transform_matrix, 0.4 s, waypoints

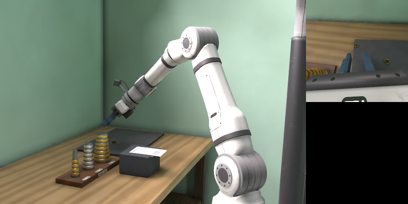R 641 -301 128, 71 12 -70, 17 -99 0, 29. Base. Camera -77 1003 465, 36 -92 -17, -93 -37 2
matrix: 0.687 0.171 0.707 0.641 0.117 -0.985 0.124 -0.301 0.717 -0.002 -0.697 0.128; gripper: 0.029
base: 0.000 0.000 0.000

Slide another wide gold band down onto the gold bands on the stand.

matrix: 0.686 0.167 0.708 0.664 0.117 -0.986 0.119 -0.417 0.718 0.001 -0.696 0.062
